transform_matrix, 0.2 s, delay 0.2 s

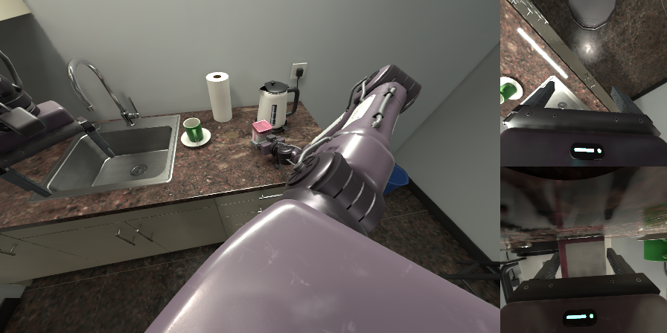R 404 -618 38, 82 -46 -34, 49 87 0, 88. L 509 -45 314, 0 0 -100, 0 100 0, 110. Camera 98 -68 581, 36 -53 -77, -83 -56 0
right matrix: -0.299 0.488 0.820 0.404 0.168 0.873 -0.459 -0.618 -0.939 0.001 -0.343 0.038; gripper: 0.088
left matrix: -1.000 0.000 -0.002 0.509 0.000 1.000 0.002 -0.045 0.002 0.002 -1.000 0.314; gripper: 0.110

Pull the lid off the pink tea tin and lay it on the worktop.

right matrix: -0.300 0.489 0.819 0.404 0.168 0.872 -0.459 -0.619 -0.939 -0.001 -0.344 0.038; gripper: 0.063
left matrix: -1.000 0.000 -0.001 0.509 0.000 1.000 0.001 -0.046 0.001 0.001 -1.000 0.314
